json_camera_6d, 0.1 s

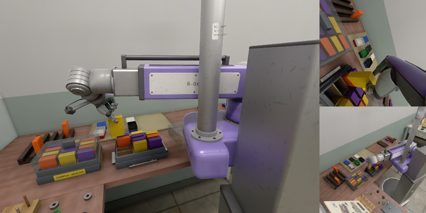R -189 52 630, 49 74 46, -39 -29 88, 2, tips 15 30 122, 16 63 122, 7 32 70, -8 28 65, -17 31 56. Base. Camera 441, -5 -94 -33
{"arm": {"position": [-0.189, 0.052, 0.630], "rotation": [-0.778, 0.610, -0.146, -0.389, -0.287, 0.875], "gripper": 0.002, "thumb": [0.015, 0.030, 0.122], "index": [0.016, 0.063, 0.122], "middle": [0.007, 0.032, 0.070], "ring": [-0.008, 0.028, 0.065], "little": [-0.017, 0.031, 0.056]}, "base": [0.000, 0.000, 0.000]}

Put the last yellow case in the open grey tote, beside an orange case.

{"arm": {"position": [-0.163, 0.084, 0.632], "rotation": [-0.802, 0.593, -0.068, -0.295, -0.295, 0.909], "gripper": 0.000, "thumb": [0.016, 0.043, 0.118], "index": [0.017, 0.053, 0.120], "middle": [0.007, 0.032, 0.071], "ring": [-0.008, 0.028, 0.064], "little": [-0.016, 0.031, 0.058]}, "base": [0.000, 0.000, 0.000]}
